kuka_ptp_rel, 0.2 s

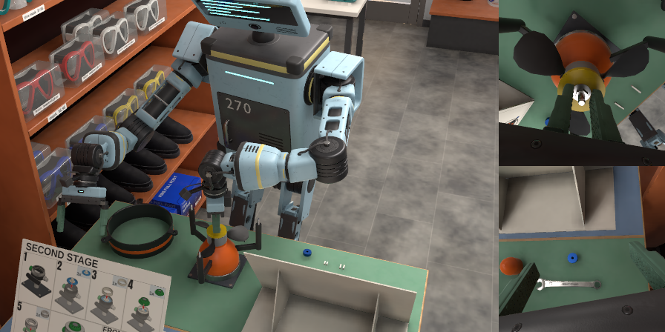R joints 59 18 -25 71 -145 77 -4, 671 -217 195, 55 22 -81, 38 -93 0, 110. L joints 93 25 -96 97 84 -82 -162, 437 81 164, 0 -1 -100, -82 -57 1, 21. Torso joints 512. Base. Camera 1529 845 1259, -71 -43 -56, -51 86 -1

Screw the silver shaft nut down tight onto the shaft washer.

R: PTP_REL {A1 0.07, A2 0.02, A3 0.02, A4 0.13, A5 0.00, A6 0.08, A7 0.05}
L: PTP_REL {A1 -0.11, A2 0.09, A3 0.31, A4 0.24, A5 -0.29, A6 -0.16, A7 22.80}
L: GRIP(26.9)
